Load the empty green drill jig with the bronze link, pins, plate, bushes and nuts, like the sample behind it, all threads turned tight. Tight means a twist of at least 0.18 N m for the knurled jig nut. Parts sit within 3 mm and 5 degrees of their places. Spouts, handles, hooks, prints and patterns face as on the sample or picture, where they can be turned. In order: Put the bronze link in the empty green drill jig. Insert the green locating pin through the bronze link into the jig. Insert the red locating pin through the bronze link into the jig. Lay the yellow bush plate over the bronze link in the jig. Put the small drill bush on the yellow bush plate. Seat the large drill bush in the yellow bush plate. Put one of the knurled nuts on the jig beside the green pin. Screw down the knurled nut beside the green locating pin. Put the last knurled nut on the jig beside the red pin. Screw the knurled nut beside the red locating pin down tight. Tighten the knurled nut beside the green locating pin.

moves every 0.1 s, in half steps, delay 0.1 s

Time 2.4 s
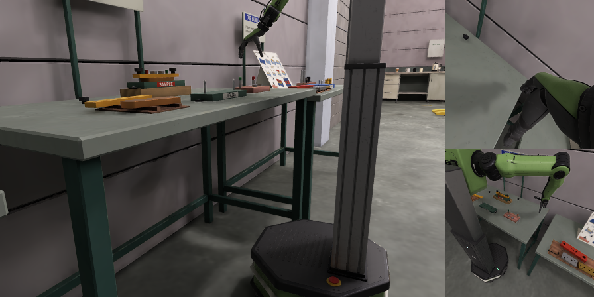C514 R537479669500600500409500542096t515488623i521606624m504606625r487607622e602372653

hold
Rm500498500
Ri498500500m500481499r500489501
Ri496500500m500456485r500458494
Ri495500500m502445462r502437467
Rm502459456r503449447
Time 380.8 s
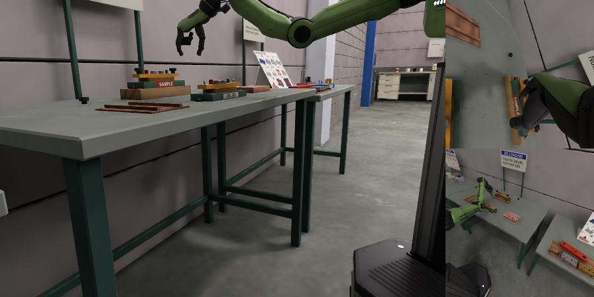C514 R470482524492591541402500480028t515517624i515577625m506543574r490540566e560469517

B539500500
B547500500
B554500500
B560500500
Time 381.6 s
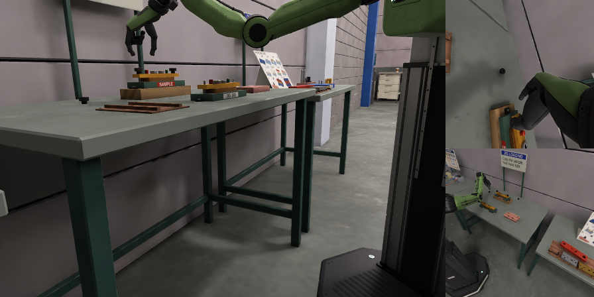C514 R431482508492591541402500481028t515517624i515577625m506543574r490540566e523469501

R502500500 B564500500
B558500500
B552500500
B546500499
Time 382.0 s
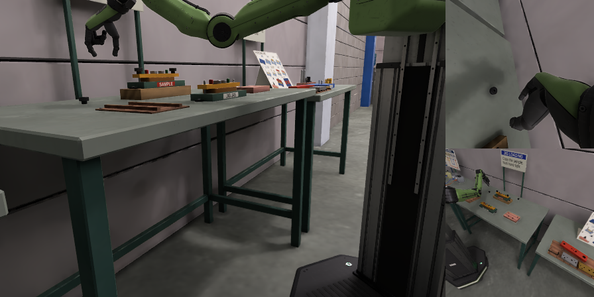C514 R403483495492591541402501481028t515517624i515577625m506543574r490540566e492469488

B537500499
B527500500
B516500500
hold
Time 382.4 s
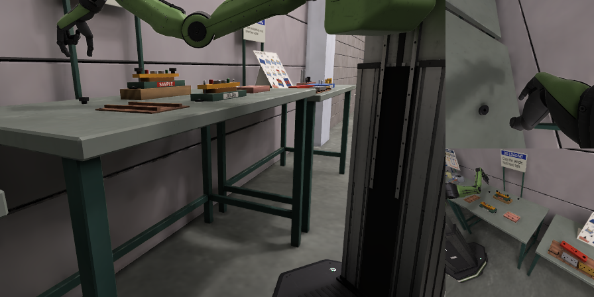C514 R390483490492591542402501481028t515517624i515577625m506543574r490540566e482469484

hold
hold
hold
hold
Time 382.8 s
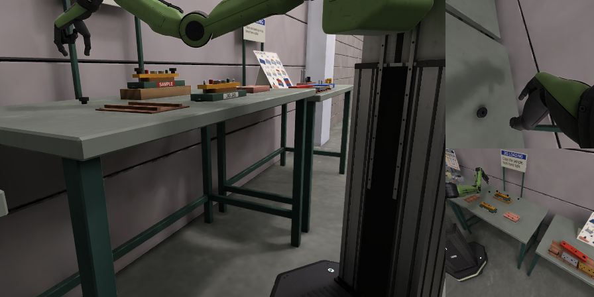C514 R389482490492591541402500481028t515517624i515577625m506543574r490540566e481469483

hold
hold
hold
hold
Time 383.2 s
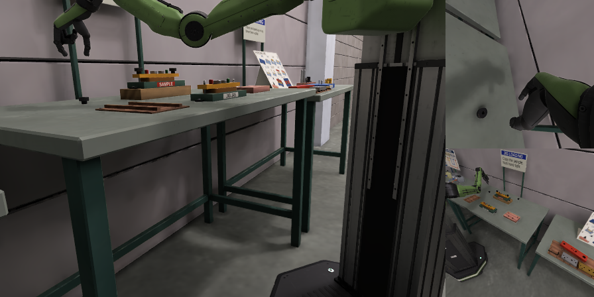C514 R389482490492591541402500481028t515517624i515577625m506543574r490540566e481469483

R500500500
hold
hold
R502512502
R502528500500502500500
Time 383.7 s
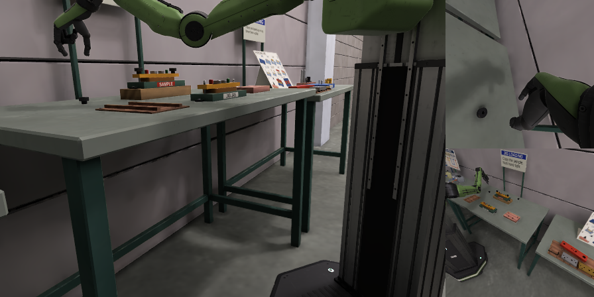C514 R389482490492591541402500481028t515517624i515577625m506543574r490540566e481469483

R506554500
R508574498500502500500
R508592498500502500500
R508598498
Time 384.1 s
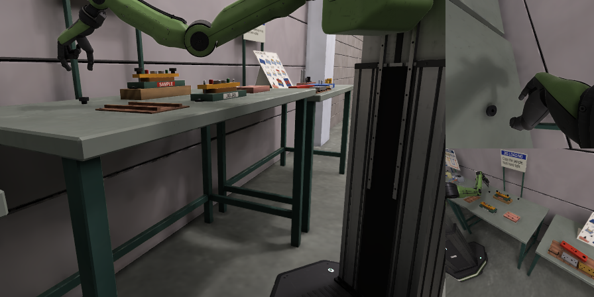C514 R391498490493591542402500483028t515517624i515577625m506543574r490540566e485478485

R506588498
R504570498
R502550498500498500500
R500534498
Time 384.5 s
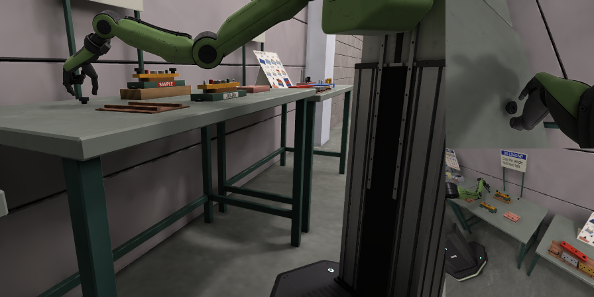C514 R392514490493591542402501482028t515517624i515577625m506543574r490540566e489484485

R500516500
R500504500
hold
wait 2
R496500500
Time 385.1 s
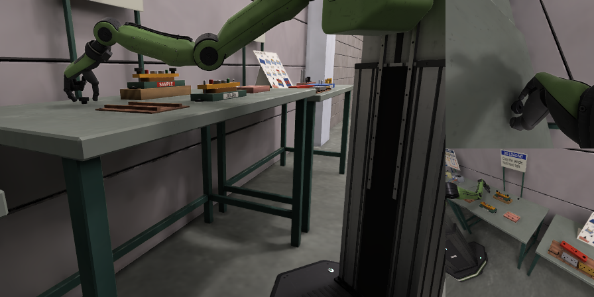C514 R391516490493591542402501482028t515517624i515577625m506543574r490540566e489485485

R494500500
hold
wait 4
Rt500506500i500496500
hold
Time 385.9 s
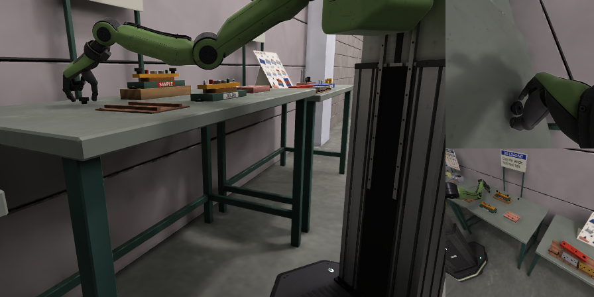C514 R391516490493591542402501482028t515517624i515577625m506543574r490540566e489484485

Rt500506500i500496500
Rt500505500i500496500
Rt500504500i500496500
Rt500504500i500496500
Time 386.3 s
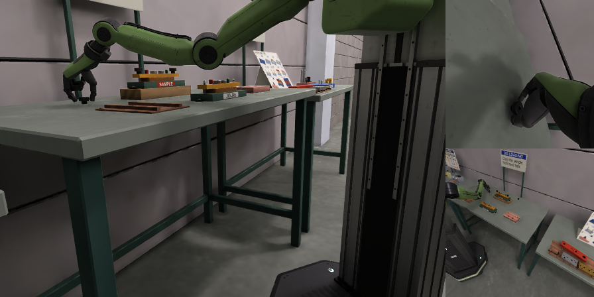C514 R391516490493591542402501482019t515523625i515572625m506543574r490540566e489484485

Rt500505500i500496500
Rt500505500i500496500
Rt500500499i500498500
Rt500507498i500493498m500500499r500500499
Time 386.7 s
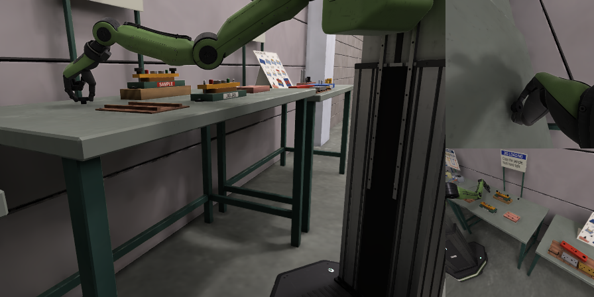C514 R391516490493591542402501482014t515527625i515568626m506543574r490540566e489484485

Rt501515496i501486496m500500497r500500497
Rt502521494i503481494
Rm500500497r500500497
Ri503481494m500500497r500500497
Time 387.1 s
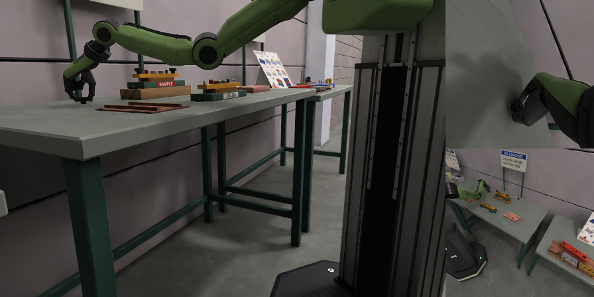C514 R391516490493591542402501482011t515529624i516567625m506543571r490540563e489484485

Rt501513497i501487497m500500497
Rt500508498i500492498m500500497r500500497
Rm500500497r500501497
Rm500500497
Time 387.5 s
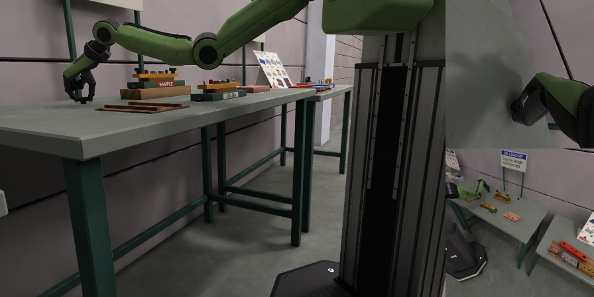C514 R391516490493591542402501482012t515529624i515567625m506543568r490540560e489484485

Rt501508498m500500497r500501497
hold
Rm500501498r500501498
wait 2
Rt500504499i501496499
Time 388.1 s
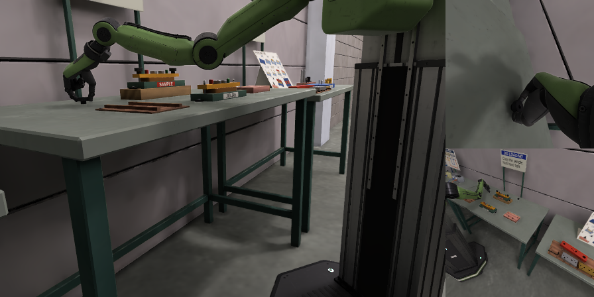C514 R391516490493591542402501482013t515528624i515567625m506544563r490542556e489484485

Rt499500500i500499500m500499501
Rt500499500i500501500
Rt500497500i500503500
hold
hold
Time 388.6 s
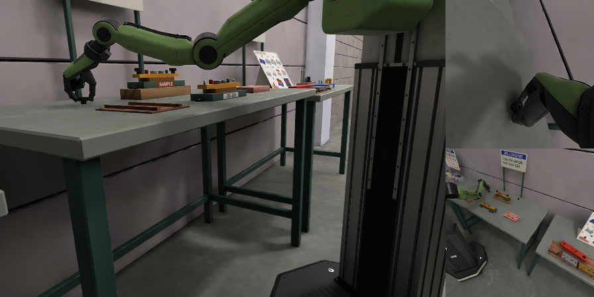C514 R391516490493591542402501482017t515525624i515571625m506543564r490542556e489484485

Rt500498500i500499500m500500504r500499504
Rt500498500i500499500m500500506r500498506
Ri500500501m500500506r500498508
Ri500501500m500500505
Rm500500502r500500504
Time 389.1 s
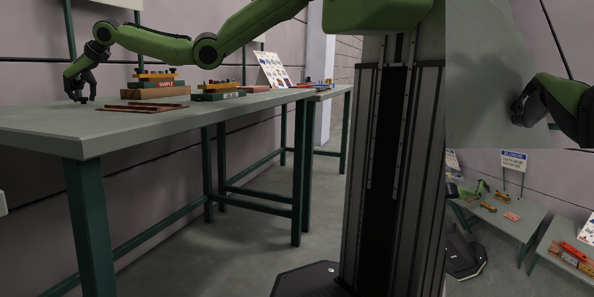C514 R391516490493591542402501482018t515523624i515570625m506543570r490540562e489484485

Rm500500502
Rm500500502
R500500498
R500500496500498500500
R500500494
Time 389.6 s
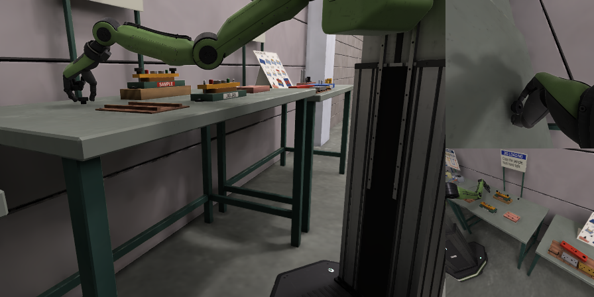C514 R391516490493591541402501482019t515523624i515571625m507543574r490540566e489484485

hold
Rm500501501
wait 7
Rt500505500i500496500
hold
Rt500505500i500496500
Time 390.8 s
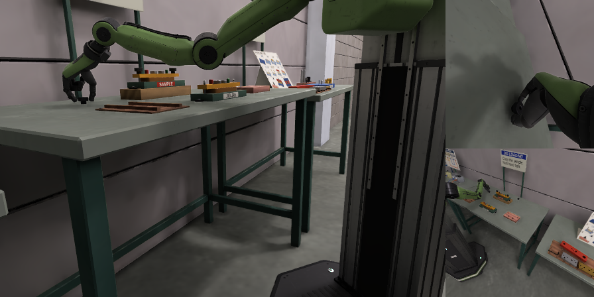C514 R391516489492591542402501481017t515525624i515569625m507544574r490540566e489484484

Rt500499500i500495500
Rt501506499i501494499m500500499
Rt501512497i502489497m500500497r500500497
Rt502516496i502488496
Rm500500497r500500497
